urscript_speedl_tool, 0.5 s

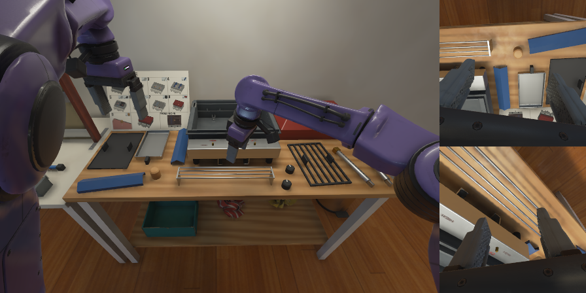R 54 394 432, -12 99 12, -55 4 -83, 61. L -241 234 407, 0 100 0, -98 0 22, 94. Base. Camera 1344, 0 65 76, 100 0 0

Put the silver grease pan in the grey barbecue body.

speedl(in_tool([-0.024, 0.001, 0.176, -0.16, -0.19, -0.91]), a=5) # right
rq_move(90) # right
speedl(in_tool([0.000, 0.000, 0.000, 0.00, 0.00, 0.00]), a=5) # left
rq_move(0) # left
set_base([0.000, 0.000, 0.000])
